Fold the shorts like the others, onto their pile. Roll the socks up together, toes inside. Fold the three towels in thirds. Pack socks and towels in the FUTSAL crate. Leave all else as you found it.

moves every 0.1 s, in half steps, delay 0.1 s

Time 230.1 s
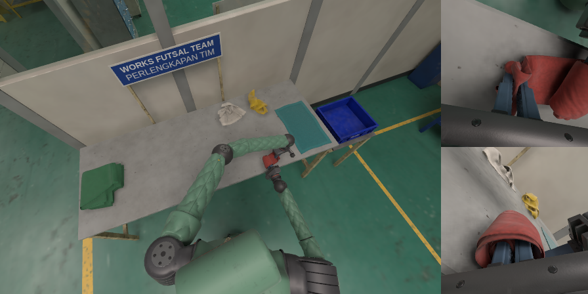C562 R556829395468502595546413518004e607813222 L576837402479597490412477458008e481730360

R499498498489500537500 L489498496
R499498498489500537500e491504507 L491496495500502503500
R496498498487502536500 L491496495
R496498498487502538500 L491496495
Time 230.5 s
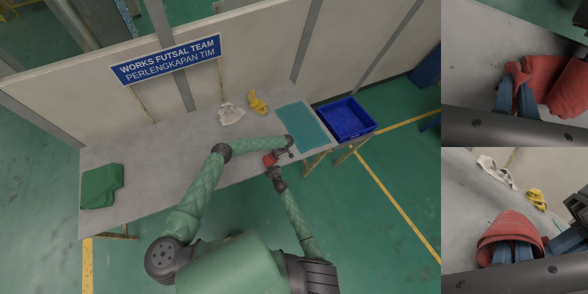C562 R556829395468502595567430525004e606813221 L574837401478597490411476460008e480729360

R498498497487500538500 L489498496
R499498498487500538500 L488498494
R499498498489500537500 L489496496498500501500
R499498498487502536500e492504509 L489496496
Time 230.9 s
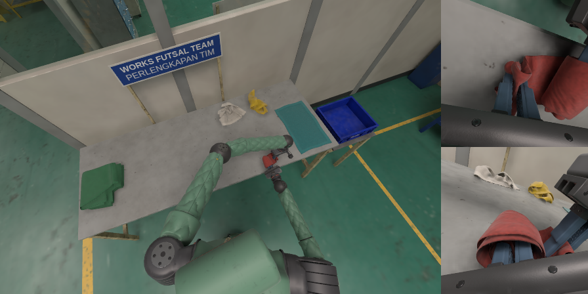C562 R556830395468502595584454530004e606813222 L572837400478597490412475460008e478729361

R498498497487502536500 L491498495
R498498497489500534500 L489498496
R499498498493500523500
hold
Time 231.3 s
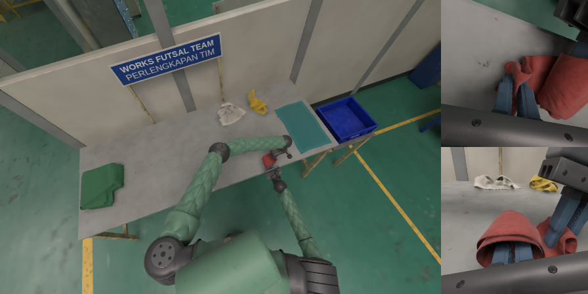C562 R556830395468502595592479532004e605814221 L570837400477597489412475460008e477729362

hold
hold
hold
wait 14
R498498497494500515500 L499496498503500495500
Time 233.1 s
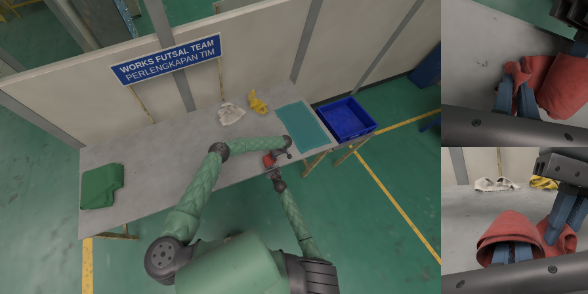C562 R556830395468502595593480532004e605814221 L570837400477597489412475460008e477729362

R498500497488500530500 L499496498505500491500
R497500500487500536500 L497496500506500488500
R497500500487500536500 L498498501507500487500
R496500498487502536500e489504509 L500496500507500487500
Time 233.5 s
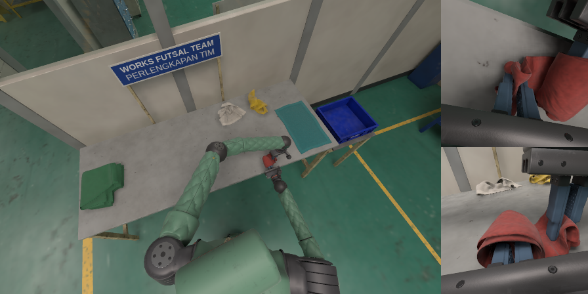C562 R556831395468502595595501532004e606813222 L570837400483598492410482460008e471728364

R498500497489502534500 L502496499506500488500
R498498497493500521500 L500496497504500492500
R498498497
R498498497500500503500
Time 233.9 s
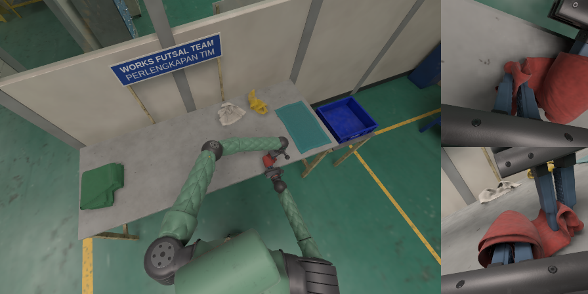C562 R557831395468502595593521531004e605814221 L571837400490599496409489459008e467728365

L500498500
hold
hold
L502496499502502496524
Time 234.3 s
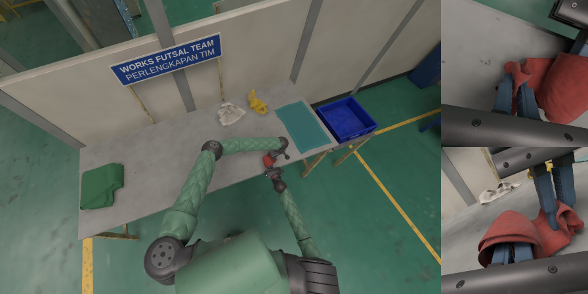C562 R557831395468502595593522531004e604814221 L571837400490599496409489459008e467728365

L504496502503504490500
L508496504504502489500
L508496504505500491500
L511494501504500492500
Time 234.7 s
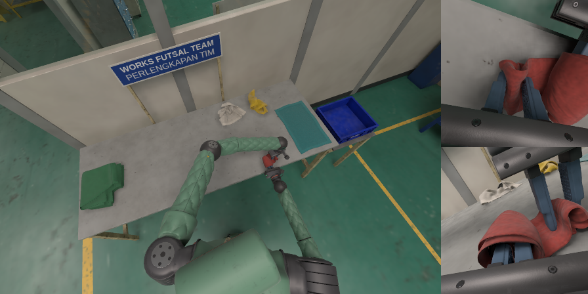C562 R556831395468502595593522531004e604814221 L572837401496600498408495460032e465729365

L512494503504500492500
L517496505502500493500e522508493
L522496508
L526492510
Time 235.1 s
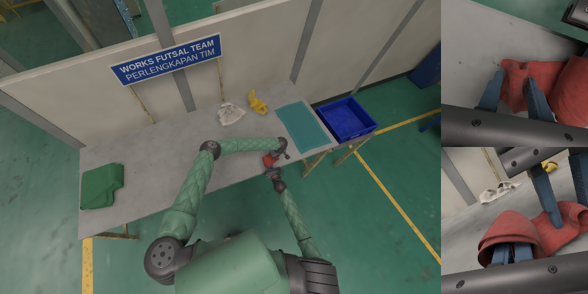C562 R556831395468502595593522531004e604814221 L576837402500600500408500460033e467728365

L529492510
L530486515
L528480519
L518468526502502499500
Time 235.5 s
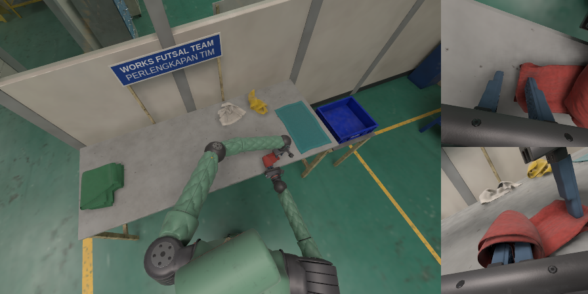C562 R556831395468502595593522531004e604814221 L582835406500600500408500460032e474729362

L508460532502504499500
L496458537
L492462535500502500500e523488497
L493478521
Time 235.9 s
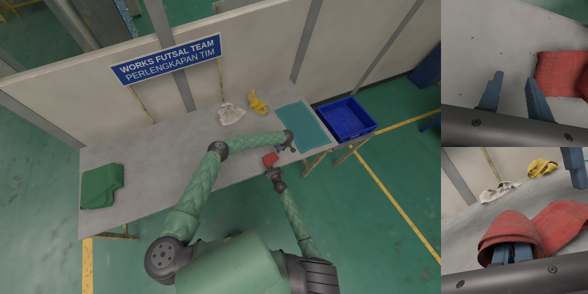C562 R556831395468502595593522531004e604814221 L584828413501600500408501462032e476725363

L497490505
L498496497
hold
R499496498500500503500 L499494498500500500540
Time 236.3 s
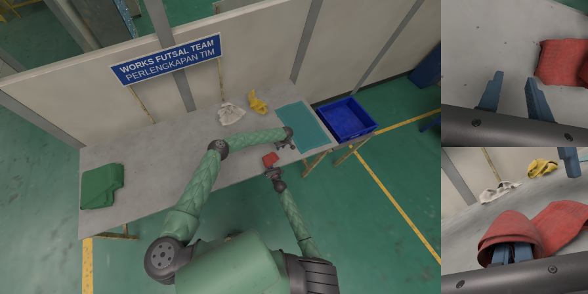C562 R556831395468502595593522531004e604814221 L584826415501600500407501462032e476724363

R500496500494500515500 L498492497500500500540
R503498500490500529500 L498490497500500500540
R506498501488500533500e503500513 L496486495500500500540
R507498502489500534500 L495482494500500500523
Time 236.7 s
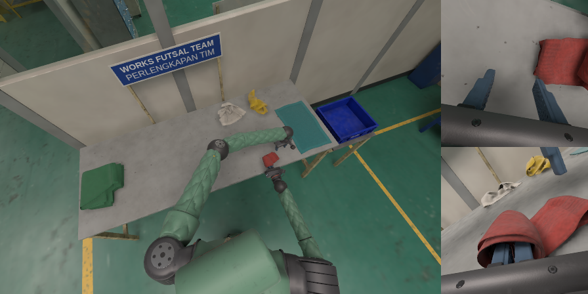C562 R557831395468502595588538529004e605814221 L584825414500600500407500462074e476724364

R507496502487500536500 L495480494
R506496501487502536500 L495480494
R506498501487502536500 L494482492501502502500
R506498501489500534500 L491484492
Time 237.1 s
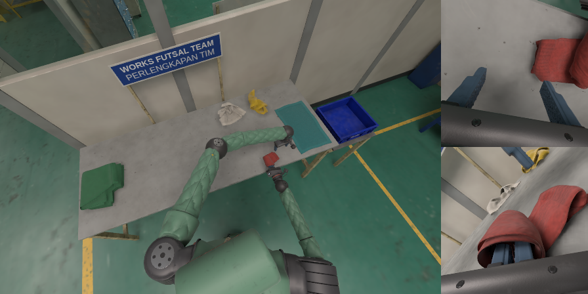C562 R559831396468502595575562524004e606814222 L583822413500600500407500463078e474722365

R507496502489500534500e503500513 L490484490
R506498501487502536500 L490486490
R506498501487502536500 L488490489500502500500
R506498501487500536500e503498513 L486492488
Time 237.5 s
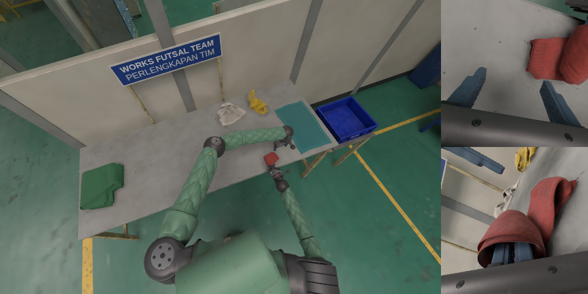C562 R561831397468502595556581517004e607813222 L581820412500600500407500464078e471720366

R506498501489500534500 L484494490500502500500
R506498501489500534500 L486496488
R506498501487500536500e503500513 L484496487500502500500
R506498501487500536500 L484496487
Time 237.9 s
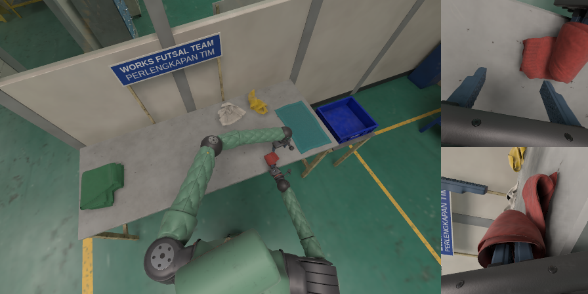C562 R563831397467502595533594510004e607813222 L578819410500600500406500465078e467719367

R506498501489502534500 L484496490500502500500
R506498501487502536500 L484496490
R506498501487500536500 L484496490500502500500
R507498502489500534500 L484496490e496504498
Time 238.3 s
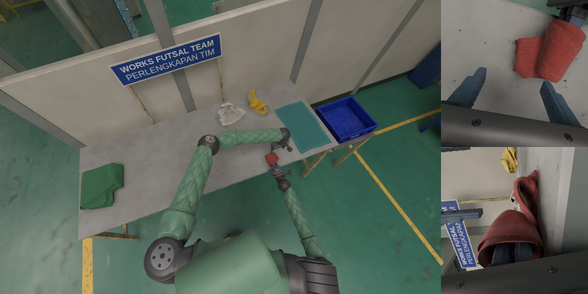C562 R564831398468502595509600501004e609813223 L576819408500600500406500466078e463719368

R506498501487500536500 L484496490e497500500
R506498501486502534500 L483496491500502500500
R507498499486502534500 L483496491
R506496501489500534500 L484496490
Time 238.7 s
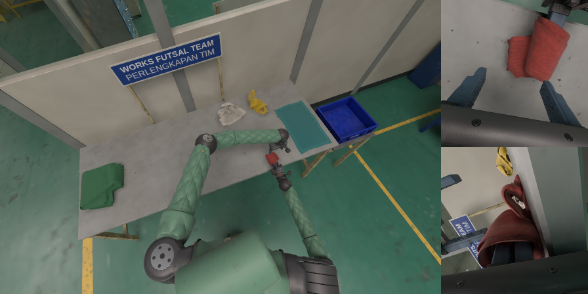C562 R566832398468502595483598492004e611812224 L572819406500600500406500467078e460717369

R506496501489500534500 L484496490
R507498502487500536500 L483496488
R507498502487500536500 L483496491500502500500
R506496501489502534500 L484496492
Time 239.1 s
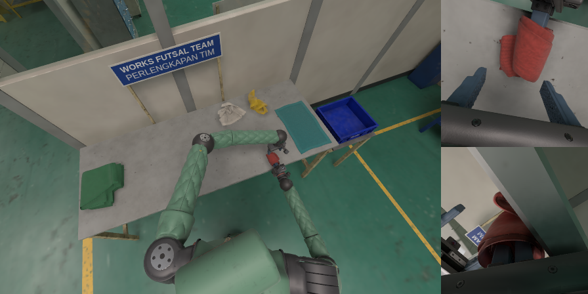C562 R568832399468502595459590484004e614810225 L569819404499600500405500467078e456717370

R506496501489502534500 L487496493
R506498501488500533500 L489496493
R503498500493500521500
hold
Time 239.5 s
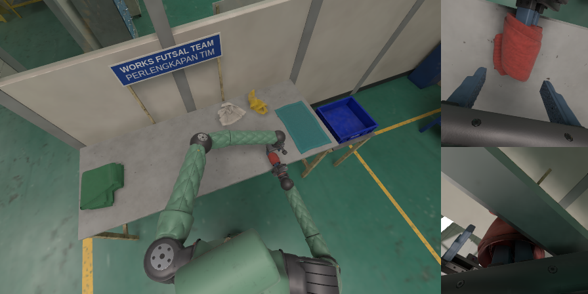C562 R569832399468502595441578478004e615810225 L568819403499600500405500468078e454717370

R496498498500500503500
hold
R499496498
hold
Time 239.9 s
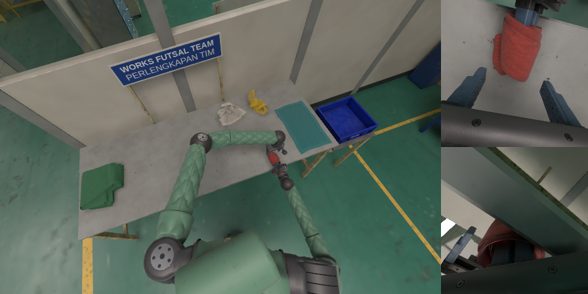C562 R569832399468502595440577478004e614810225 L568819403499600500405500468078e454717370

hold
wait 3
R498498497500500500516 L498504497
L498514497
L498524497
